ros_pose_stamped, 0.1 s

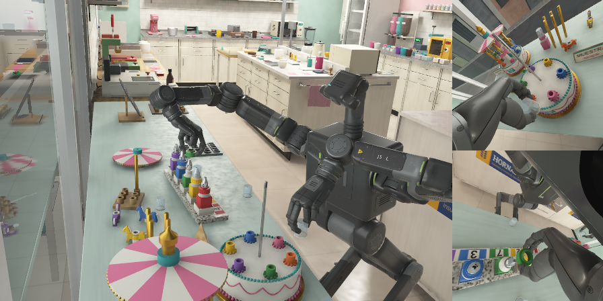R 433 -385 180, 0 1 -100, -70 72 1, 32, tips 15 23 124, 24 70 125, 6 70 125, -10 42 56, -22 42 51. L 436 187 164, 0 1 -100, -100 -6 0, 26, tips 15 -27 124, 24 -67 125, 6 -68 125, -10 -43 56, -22 -41 51. Base. Camera 1182 862 724, -55 -76 -35, -82 57 5
right_pose: {position: {x: 0.4330, y: -0.3851, z: 0.1802}, orientation: {x: -0.376, y: 0.927, z: 0.004, w: 0.003}}
right_gripper: {position: 0.0317}
right_thumb: {thumb_x: 0.0150, thumb_y: 0.0231, thumb_z: 0.1240}
right_index: {index_x: 0.0235, index_y: 0.0700, index_z: 0.1251}
right_middle: {middle_x: 0.0059, middle_y: 0.0697, middle_z: 0.1250}
right_ring: {ring_x: -0.0101, ring_y: 0.0422, ring_z: 0.0561}
right_little: {little_x: -0.0218, little_y: 0.0416, little_z: 0.0514}
left_pose: {position: {x: 0.4363, y: 0.1872, z: 0.1636}, orientation: {x: -0.729, y: 0.684, z: 0.001, w: 0.002}}
left_gripper: {position: 0.0257}
left_thumb: {thumb_x: 0.0151, thumb_y: -0.0267, thumb_z: 0.1243}
left_index: {index_x: 0.0239, index_y: -0.0668, index_z: 0.1251}
left_middle: {middle_x: 0.0058, middle_y: -0.0680, middle_z: 0.1251}
left_ring: {ring_x: -0.0099, ring_y: -0.0431, ring_z: 0.0559}
left_little: {little_x: -0.0216, little_y: -0.0414, little_z: 0.0508}
base: {forward: 0.0000, left: 0.0000, turn_left: 0.000}

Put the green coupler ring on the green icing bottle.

right_pose: {position: {x: 0.4348, y: -0.3981, z: 0.1723}, orientation: {x: -0.399, y: 0.917, z: 0.001, w: 0.001}}
right_gripper: {position: 0.0172}
right_thumb: {thumb_x: 0.0155, thumb_y: 0.0353, thumb_z: 0.1216}
right_index: {index_x: 0.0234, index_y: 0.0649, index_z: 0.1240}
right_middle: {middle_x: 0.0058, middle_y: 0.0627, middle_z: 0.1224}
right_ring: {ring_x: -0.0102, ring_y: 0.0424, ring_z: 0.0558}
right_little: {little_x: -0.0212, little_y: 0.0407, little_z: 0.0521}
left_pose: {position: {x: 0.4375, y: 0.1871, z: 0.1635}, orientation: {x: -0.729, y: 0.684, z: 0.001, w: 0.002}}
left_gripper: {position: 0.0108}
left_thumb: {thumb_x: 0.0168, thumb_y: -0.0447, thumb_z: 0.1193}
left_index: {index_x: 0.0230, index_y: -0.0584, index_z: 0.1230}
left_middle: {middle_x: 0.0062, middle_y: -0.0580, middle_z: 0.1213}
left_ring: {ring_x: -0.0100, ring_y: -0.0433, ring_z: 0.0557}
left_little: {little_x: -0.0211, little_y: -0.0409, little_z: 0.0512}
